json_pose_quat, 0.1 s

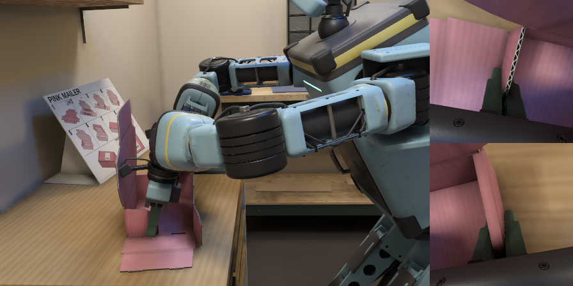R 546 -86 23, 44 0 -90, 0 -100 0, 10. L 552 139 17, 25 -1 -97, -1 -100 0, 2. Base. Camera 435 1100 457, -3 -97 -25, -100 4 -4
{"right": {"position": [0.546, -0.086, 0.023], "rotation": [0.001, -0.975, 0.001, -0.223], "gripper": 0.010}, "left": {"position": [0.552, 0.139, 0.017], "rotation": [0.003, 0.992, -0.003, 0.127], "gripper": 0.002}, "base": [0.000, 0.000, 0.000]}

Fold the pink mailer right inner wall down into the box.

{"right": {"position": [0.546, -0.088, 0.024], "rotation": [-0.003, -0.985, 0.005, -0.173], "gripper": 0.008}, "left": {"position": [0.553, 0.142, 0.007], "rotation": [0.002, 0.993, -0.004, 0.116], "gripper": 0.000}}
